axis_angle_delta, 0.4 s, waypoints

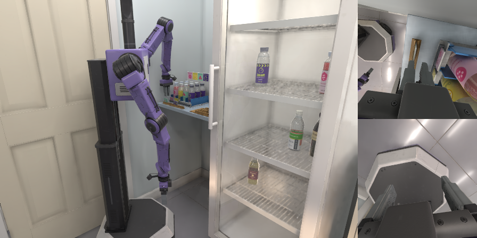R 199 -89 469, 0 0 -100, 0 -100 0, 94. L 225 522 978, 2 1 -100, 79 61 3, 14. Base. Camera 263 -1273 1341, 3 95 -30, 100 -4 -2

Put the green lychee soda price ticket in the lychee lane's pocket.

right position: 0.0 0.0 0.0
left position: -1.1 0.1 -0.9; rotation: -0.55 0.83 0.01 0.9
base: 0.0 0.0 0.1
